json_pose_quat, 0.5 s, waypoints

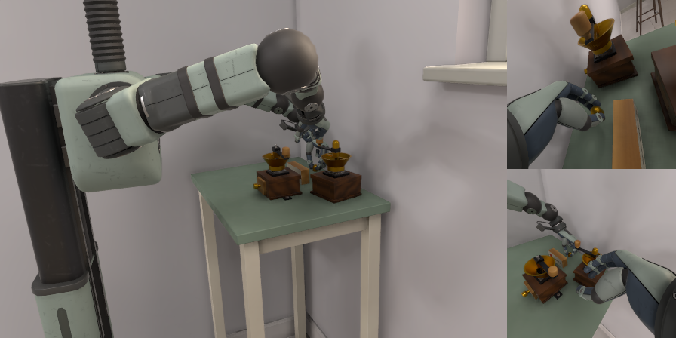R 495 71 204, -26 59 -76, 92 39 -1, 25, tips 13 21 104, 20 58 105, 5 58 105, -8 34 55. L 612 306 50, -20 -19 -96, -69 72 0, 12, tips 13 -27 104, 20 -51 105, 5 -53 105, -8 -34 49. Base. Camera 163 -906 429, 19 94 -28, 97 -21 -7
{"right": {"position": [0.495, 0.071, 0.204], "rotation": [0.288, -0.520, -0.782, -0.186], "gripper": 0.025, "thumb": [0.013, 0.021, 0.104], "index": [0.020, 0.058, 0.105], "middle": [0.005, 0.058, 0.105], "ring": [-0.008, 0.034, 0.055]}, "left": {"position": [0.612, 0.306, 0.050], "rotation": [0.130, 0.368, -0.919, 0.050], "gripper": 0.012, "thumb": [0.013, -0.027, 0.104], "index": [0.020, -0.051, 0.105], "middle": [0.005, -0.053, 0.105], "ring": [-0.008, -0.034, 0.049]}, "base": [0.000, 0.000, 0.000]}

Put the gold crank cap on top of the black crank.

{"right": {"position": [0.494, 0.071, 0.204], "middle": [0.005, 0.057, 0.105], "ring": [-0.008, 0.033, 0.055]}, "left": {"position": [0.555, 0.284, 0.127], "rotation": [0.120, 0.497, -0.857, 0.059], "gripper": 0.000, "thumb": [0.015, -0.045, 0.097], "index": [0.018, -0.040, 0.102], "middle": [0.004, -0.044, 0.101], "ring": [-0.008, -0.035, 0.048]}, "base": [0.000, 0.000, -0.001]}
